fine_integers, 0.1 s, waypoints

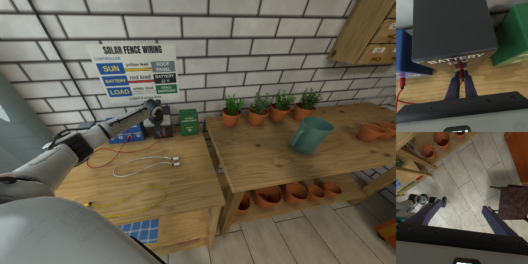R 339 -490 1122, 0 0 -100, 0 -100 0, 128. L 580 542 855, 34 29 -90, 64 -77 0, 13. Base. Head 30 38. Camera 144 42 1353, 69 39 -61, 50 -87 0
33885,-48958,112192,-31414,-7,-22,12800,58033,54241,85467,-27393,-9953,-6353,1309,0,0,0,5208,6584

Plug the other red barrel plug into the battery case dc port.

33975,-48889,112203,-31422,-8,-3,12800,58280,54550,85555,-27311,-9846,-6670,33,-8,23,-4,5189,6586
